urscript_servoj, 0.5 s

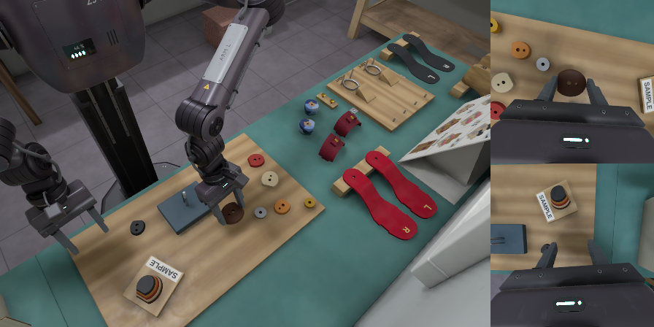R joints 65 67 -67 129 -83 -25 -38, 435 -232 144, 36 3 -93, 9 -100 0, 60. L joints 98 18 -118 92 -61 -15 -11, 552 65 75, 36 4 -93, 10 -100 -1, 57. Torso joints 786. Base. Camera 852 -157 796, -44 39 -81, 64 77 2
servoj([1.1307, 1.1627, -1.1630, 2.2523, -1.4507, -0.4344, -0.6633]) # right
rq_move(116) # right
servoj([1.7040, 0.3059, -2.0543, 1.6060, -1.0589, -0.2591, -0.1865]) # left
rq_move(123) # left
set_torso([0.786])
set_base([0.000, 0.000, 0.0000])

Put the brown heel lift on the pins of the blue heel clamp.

servoj([1.1336, 1.1623, -1.1612, 2.2510, -1.4538, -0.4302, -0.6629]) # right
servoj([1.8723, 0.4644, -2.0412, 1.8631, -0.9257, -0.1075, -0.7685]) # left
rq_move(146) # left
set_torso([0.784])
set_base([0.000, 0.000, 0.0001])
